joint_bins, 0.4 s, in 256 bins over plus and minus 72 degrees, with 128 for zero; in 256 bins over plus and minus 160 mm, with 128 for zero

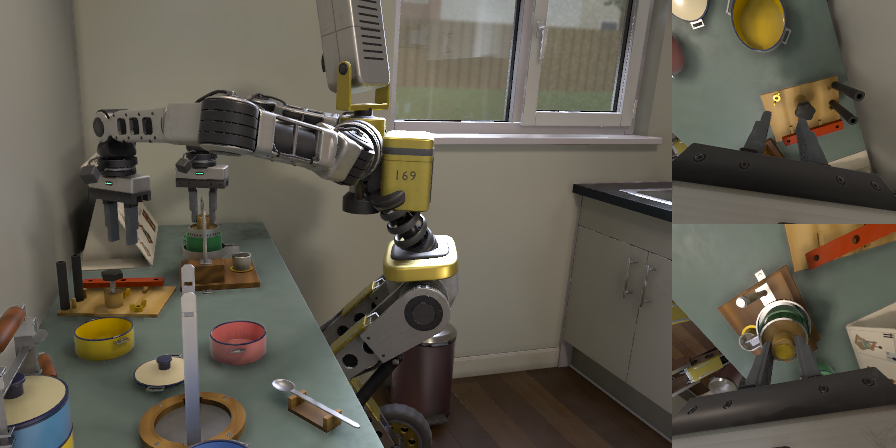R joints 101 -2 -95 82 -79 86 -14, 393 93 147, 0 0 -100, 99 13 0, 30. L joints 118 59 -119 94 -76 85 103, 460 340 163, 0 0 -100, 95 -30 0, 36. Torso joints 240. Base. Camera -85 1312 465, 13 -96 -25, -99 -14 3

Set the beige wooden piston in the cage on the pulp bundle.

126 128 127 129 127 126 128 56 128 128 128 128 128 128 128 83 128 128 128 128
